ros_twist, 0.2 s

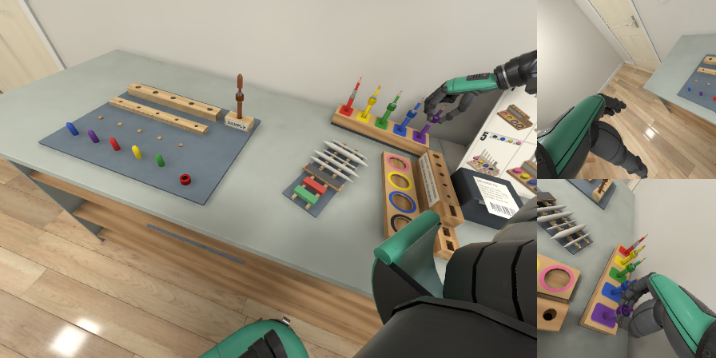R 340 -769 922, 4 -9 -100, 92 38 0, 14, tips 15 31 124, 24 59 126, 6 62 125, -10 43 56, -22 41 51. L 485 288 1289, 0 0 -100, -95 -30 0, 96, tips 15 12 123, 21 -106 124, 4 -106 125, -13 -107 122, -28 -104 102. Base. Head -32 39. Camera 164 -46 1211, 50 -42 -76, -52 -84 12

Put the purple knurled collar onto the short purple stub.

right_twist: {linear: {x: 0.003, y: -0.001, z: -0.027}, angular: {x: 0.00, y: 0.00, z: 0.00}}
right_gripper: {position: 0.000}
right_thumb: {thumb_x: 0.000, thumb_y: 0.000, thumb_z: 0.000}
right_index: {index_x: 0.000, index_y: 0.000, index_z: 0.000}
right_middle: {middle_x: 0.000, middle_y: 0.000, middle_z: 0.000}
right_ring: {ring_x: 0.000, ring_y: 0.000, ring_z: 0.000}
right_little: {little_x: 0.000, little_y: 0.000, little_z: 0.000}
left_twist: {linear: {x: 0.000, y: 0.000, z: 0.000}, angular: {x: 0.00, y: 0.00, z: 0.00}}
left_gripper: {position: 0.096}
left_thumb: {thumb_x: 0.000, thumb_y: 0.000, thumb_z: 0.000}
left_index: {index_x: 0.000, index_y: 0.000, index_z: 0.000}
left_middle: {middle_x: 0.000, middle_y: 0.000, middle_z: 0.000}
left_ring: {ring_x: 0.000, ring_y: 0.000, ring_z: 0.000}
left_little: {little_x: 0.000, little_y: 0.000, little_z: 0.000}
cmd_vel: {linear: {x: 0.000, y: 0.000}, angular: {z: 0.00}}
head: {pan: 0.00, tilt: 0.00}
